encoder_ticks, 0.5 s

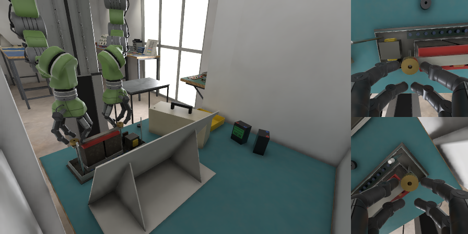R joints 3 -11 46 68 133 130 -104, 480 -221 140, -1 0 -100, -59 -81 0, 33, tips 18 -24 147, 18 25 147, -18 15 144, -18 -15 144. L joints -33 -4 61 36 142 114 -96, 466 -53 141, 0 0 -100, -3 -100 0, 31, tips 18 24 146, 18 -23 146, -18 -9 142, -18 10 142. Torso joints 834. Base. Camera 1060 -357 494, -59 67 -45, 72 69 7
2086,1924,2573,2820,3561,3527,865,33,18,-24,147,18,25,147,-18,15,144,-18,-15,144,1671,2007,2742,2455,3667,3342,953,31,18,24,146,18,-23,146,-18,-9,142,-18,10,142,834,0,0,2048

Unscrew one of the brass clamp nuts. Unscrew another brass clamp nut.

2074,1965,2517,2848,3549,3543,1236,32,18,-24,147,18,24,147,-18,24,147,-18,-23,147,1686,1987,2786,2419,3678,3325,578,30,18,24,147,18,-23,147,-18,-24,147,-18,23,147,834,0,0,2048
